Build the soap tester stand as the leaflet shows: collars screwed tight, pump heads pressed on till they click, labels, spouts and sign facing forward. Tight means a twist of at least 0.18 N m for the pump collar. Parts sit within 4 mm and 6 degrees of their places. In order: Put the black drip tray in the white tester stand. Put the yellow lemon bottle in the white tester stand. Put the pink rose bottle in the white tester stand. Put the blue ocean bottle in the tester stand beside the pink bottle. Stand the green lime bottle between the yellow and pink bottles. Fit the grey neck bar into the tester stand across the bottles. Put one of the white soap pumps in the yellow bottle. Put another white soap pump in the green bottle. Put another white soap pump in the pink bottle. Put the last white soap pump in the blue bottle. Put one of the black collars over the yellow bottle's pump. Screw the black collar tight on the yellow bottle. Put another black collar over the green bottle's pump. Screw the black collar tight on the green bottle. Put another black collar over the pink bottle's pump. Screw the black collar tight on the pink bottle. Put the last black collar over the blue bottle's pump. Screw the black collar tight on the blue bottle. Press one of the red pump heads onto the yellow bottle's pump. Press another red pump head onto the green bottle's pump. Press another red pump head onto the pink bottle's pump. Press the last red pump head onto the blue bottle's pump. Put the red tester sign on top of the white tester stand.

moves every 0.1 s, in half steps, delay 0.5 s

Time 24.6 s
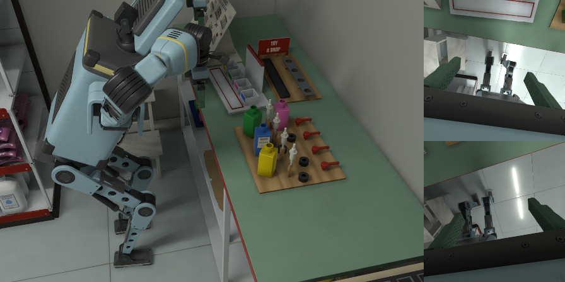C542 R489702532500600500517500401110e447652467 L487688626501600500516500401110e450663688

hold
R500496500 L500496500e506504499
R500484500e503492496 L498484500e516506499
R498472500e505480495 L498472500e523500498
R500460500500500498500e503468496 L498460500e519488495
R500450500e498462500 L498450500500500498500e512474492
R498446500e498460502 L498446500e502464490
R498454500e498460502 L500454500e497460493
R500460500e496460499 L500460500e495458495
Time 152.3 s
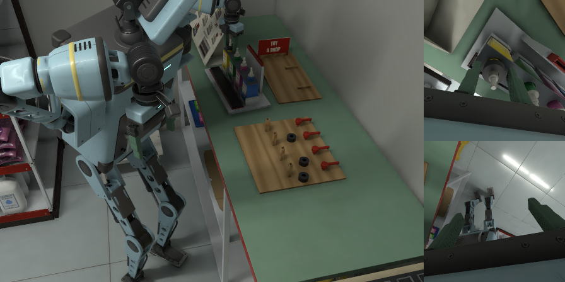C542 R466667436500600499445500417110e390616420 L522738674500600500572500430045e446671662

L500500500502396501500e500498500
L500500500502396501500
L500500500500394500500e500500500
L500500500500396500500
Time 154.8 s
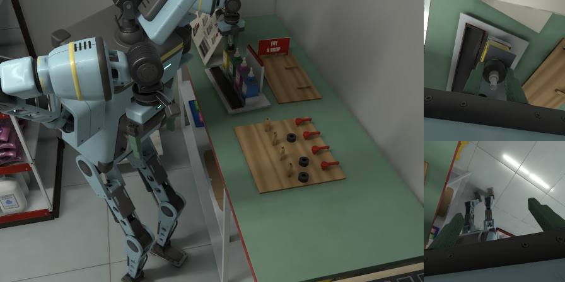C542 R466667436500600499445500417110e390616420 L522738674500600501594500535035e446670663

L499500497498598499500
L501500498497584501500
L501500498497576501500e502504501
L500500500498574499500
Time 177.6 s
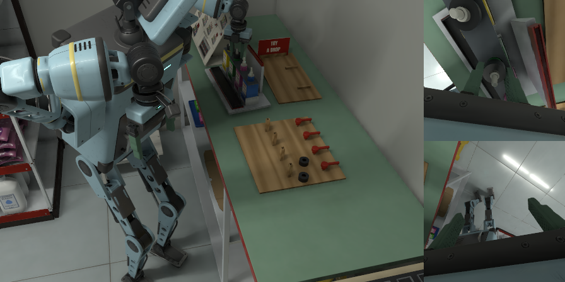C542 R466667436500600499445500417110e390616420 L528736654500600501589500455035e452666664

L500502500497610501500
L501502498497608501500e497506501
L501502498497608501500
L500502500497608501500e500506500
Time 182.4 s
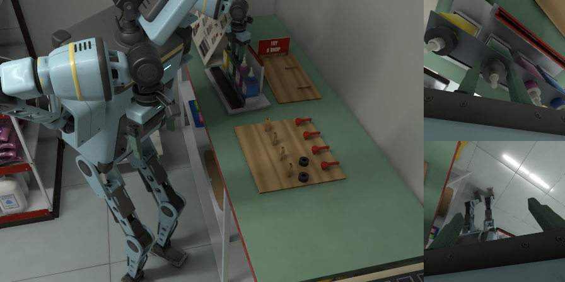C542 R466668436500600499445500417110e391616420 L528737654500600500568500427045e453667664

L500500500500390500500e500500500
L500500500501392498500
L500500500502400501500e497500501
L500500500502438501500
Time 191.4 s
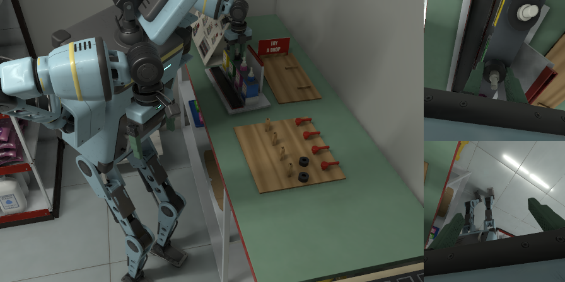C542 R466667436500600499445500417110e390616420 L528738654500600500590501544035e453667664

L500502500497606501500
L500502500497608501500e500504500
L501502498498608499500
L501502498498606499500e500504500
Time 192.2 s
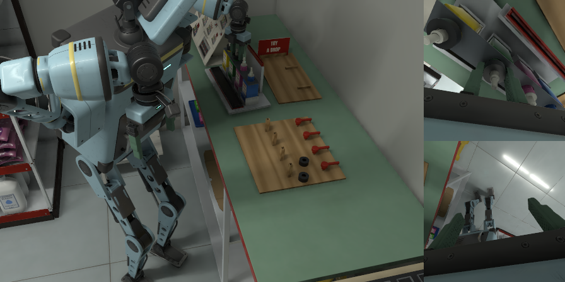C542 R466667436500600499445500417110e390616420 L528738654500600500563500422035e452667664

L501500498498584499490
L499500497498578499490e500504500
L499500497497576501490
L499500497497576501500e500502500
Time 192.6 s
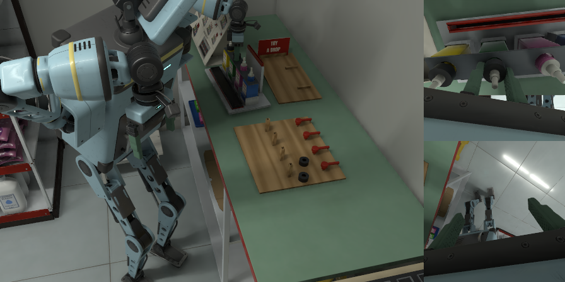C542 R466667436500600499445500417110e390616420 L528738654500600500488500401034e452668664

L499500497497576501500
L499500497499576502500e500504500
L500500500500576500500
L500500500498576499500
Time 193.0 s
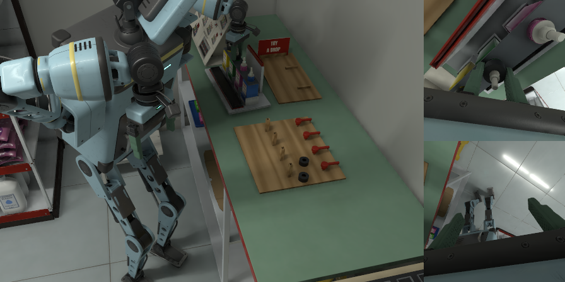C542 R466667436500600499445500417110e390616420 L528738654501600500431501428035e452668664

L498500499497570501500e502500501
L498500499499544502500
hold
L500500500502506501500
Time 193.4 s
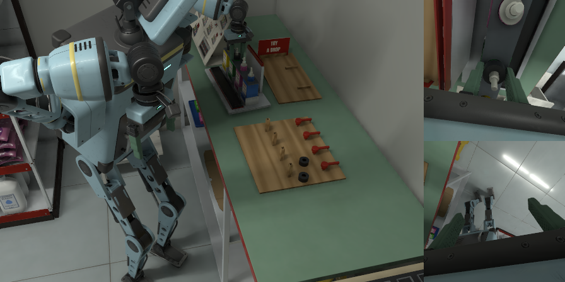C542 R466667436500600499445500417110e390616420 L528738654500600500403500476036e452668664

hold
hold
L499500502500504500515
hold
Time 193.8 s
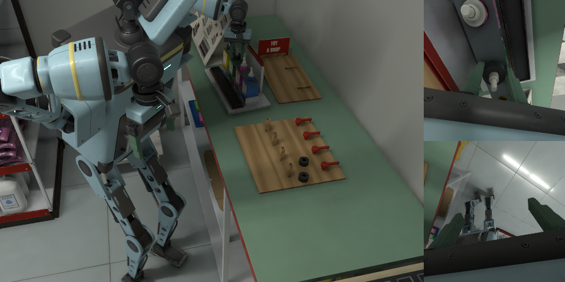C542 R466667436500600499445500417110e390616420 L528738654500600499402500520035e452668664

hold
hold
L500498500
L501490498
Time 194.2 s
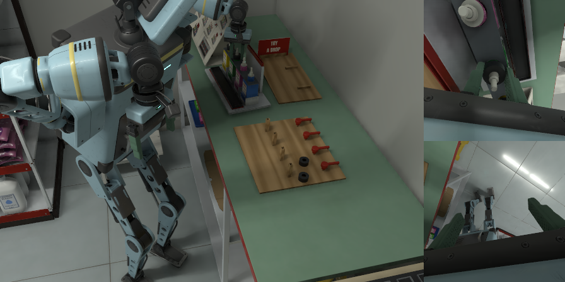C542 R466667436500600499445500417110e390616420 L528738654500600500402500521034e452668664

L502476494
L508456482500498500500
L513442462500494500500e514490502
L524446432500490500500e534492506
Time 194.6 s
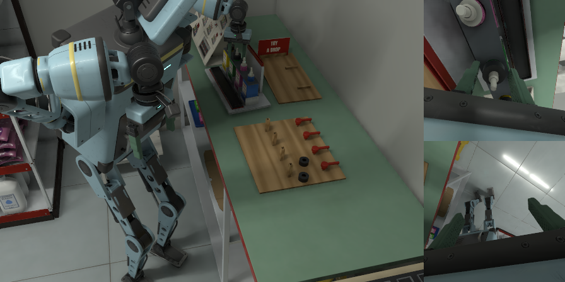C542 R466667436500600499445500417110e390616420 L528738654500600500403500523049e452668664

L534460406500488500500e557492508
L539478390499486502500e579496507
L541494385499486502500e593502506
L542500383500486500500e607506499
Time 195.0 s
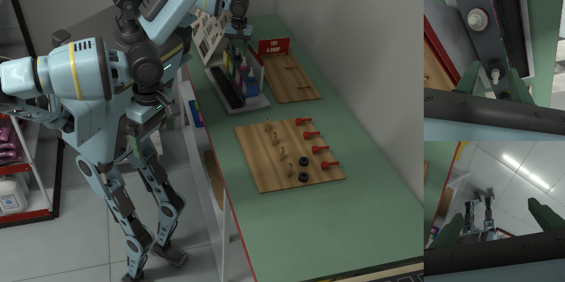C542 R466667436500600499445500417110e390616420 L529731651500600500402500522049e452666664

L542500383500484500500e616510492
L542500383498484499500e623518479
L542500383498484499500e626522468
L540502382500484500500e629528456
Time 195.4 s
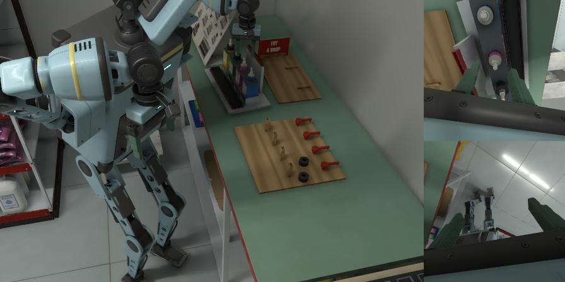C542 R466668436500600499445500417110e391616420 L536724630500600500401500512049e464665665

L540500382500484500500
L543500381499484497500
L542502383501486498500
L540500382500486500500
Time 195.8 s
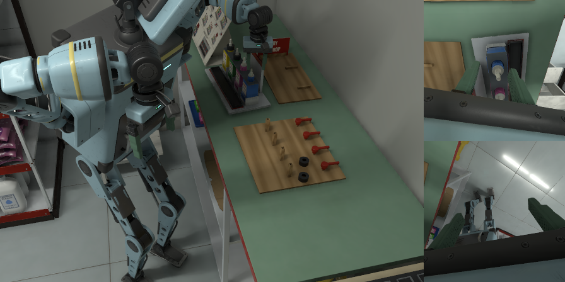C542 R466667436500600499445500417110e390616420 L545723604500600500400500501049e490667663

L540500382498484499500
L540500382498484499500e580522397
L542500383501486498500e571516391
L542502383501486498500e561514384
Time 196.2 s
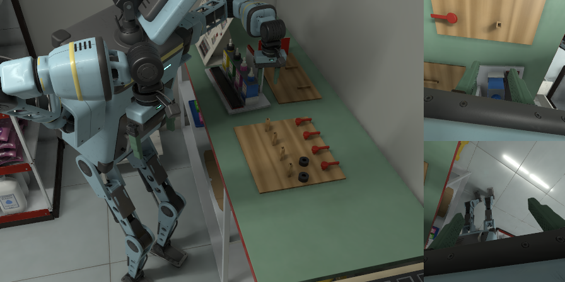C542 R466667436500600499445500417110e390616420 L554724578501600500401501489049e517674651

L540508382500486500500e549514386
L540524382499484497500
L541554385499484497500
L541582385499486497500
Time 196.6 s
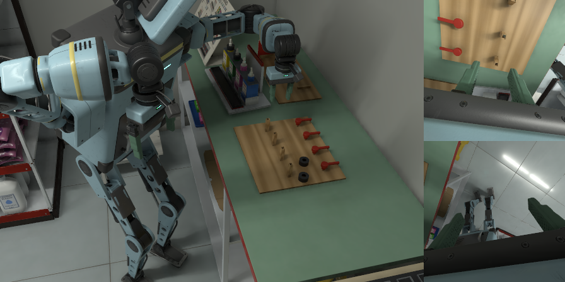C542 R466667436500600499445500417110e390616420 L562723552500600499403500477049e538681629

L539602389499486497500
L534610406499488497500
L527604429499492497500e488538419
L518582457499494497500e488528450
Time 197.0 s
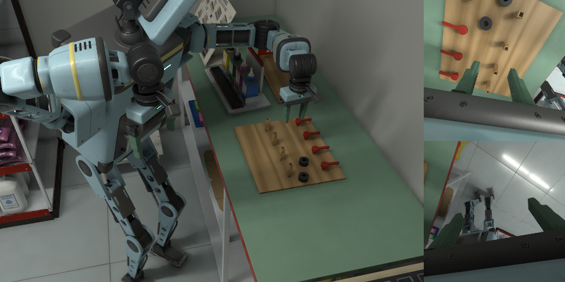C542 R466667436500600499445500417110e391616420 L571727526500600500406500466049e550684603

L509552482e492520477
L505526498
L502508501
L502502501498500499500
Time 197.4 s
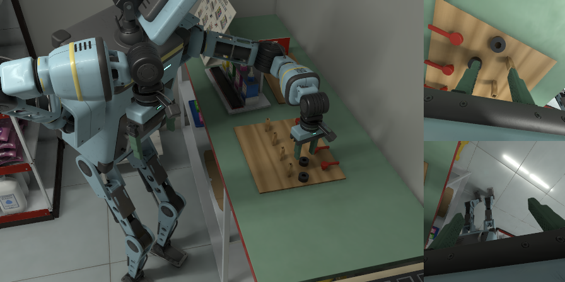C542 R466667436500600499445500417110e390616420 L578749503500600500410500457049e551693578

hold
hold
L497508501499500502500
L497520503
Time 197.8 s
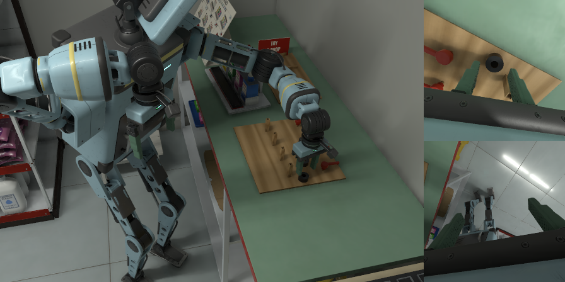C542 R466667436500600499445500417110e390616420 L580758499501600499411501455049e549697570

L497536503
L499546502
L500540500
L500526500
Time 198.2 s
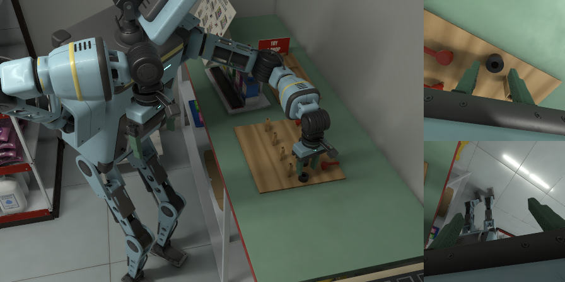C542 R466667436500600499445500417110e390616420 L580759499501600499411500455049e549698571

hold
L500502500
hold
hold
